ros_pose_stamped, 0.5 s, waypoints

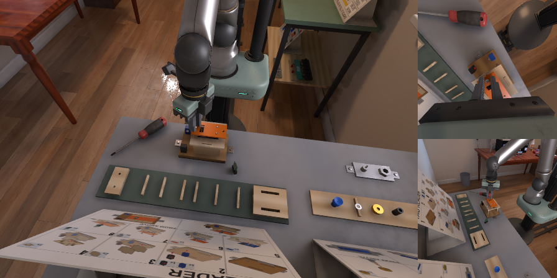R 467 -29 865, 0 0 -100, -88 47 0, 14. Camera 874 52 1359, -59 -6 -80, -14 99 3
pose: {position: {x: 0.4667, y: -0.0292, z: 0.8650}, orientation: {x: -0.513, y: 0.858, z: -0.001, w: 0.002}}
gripper: {position: 0.0138}

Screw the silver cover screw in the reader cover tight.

pose: {position: {x: 0.4662, y: -0.0292, z: 0.8651}, orientation: {x: -0.903, y: 0.429, z: -0.001, w: 0.003}}
